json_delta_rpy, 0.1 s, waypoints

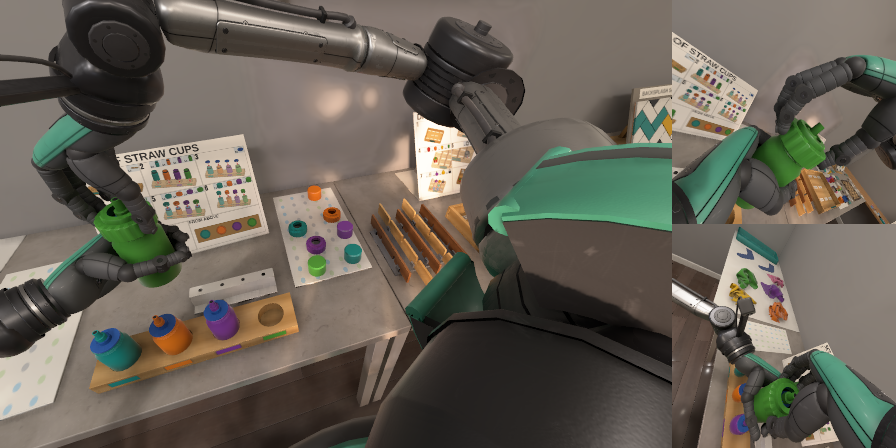R 412 -44 398, 0 0 -100, 85 53 0, 51, tips 14 11 125, 20 76 125, 4 78 125, -12 72 122, -28 88 109. L 397 -83 333, -49 -86 -11, -87 50 1, 11, tips 15 -27 122, 20 -57 123, 5 -48 121, -12 -55 120, -28 -68 109. Base. Head -44 42. Camera 66 -59 614, 52 -51 -68, -70 -72 1

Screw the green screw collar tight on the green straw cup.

{"right": {"position": {"x": 2.8, "y": 2.9, "z": 0.0}, "rotation": {"roll": -0.2, "pitch": -0.2, "yaw": -25.7}, "grip": 0.37, "thumb": {"thumb_x": 2.7, "thumb_y": 13.5, "thumb_z": -1.2}, "index": {"index_x": -0.4, "index_y": -7.9, "index_z": -1.0}, "middle": {"middle_x": 0.8, "middle_y": -6.3, "middle_z": -1.5}, "ring": {"ring_x": -0.5, "ring_y": -2.7, "ring_z": -0.8}, "little": {"little_x": -0.3, "little_y": 0.4, "little_z": 0.2}}, "left": {"position": {"x": 2.8, "y": 0.0, "z": 0.0}, "rotation": {"roll": 0.4, "pitch": 0.4, "yaw": 2.0}, "grip": 0.00, "thumb": {"thumb_x": 1.9, "thumb_y": -27.0, "thumb_z": -8.3}, "index": {"index_x": -0.6, "index_y": 11.7, "index_z": -4.2}, "middle": {"middle_x": -0.7, "middle_y": 1.0, "middle_z": -0.4}, "ring": {"ring_x": 0.3, "ring_y": 3.2, "ring_z": -1.1}, "little": {"little_x": 1.4, "little_y": 3.6, "little_z": -0.3}}, "base": {"forward": -0.4, "left": -0.1, "turn_left": 0.0}, "head": {"pan": 1.0, "tilt": 0.0}}
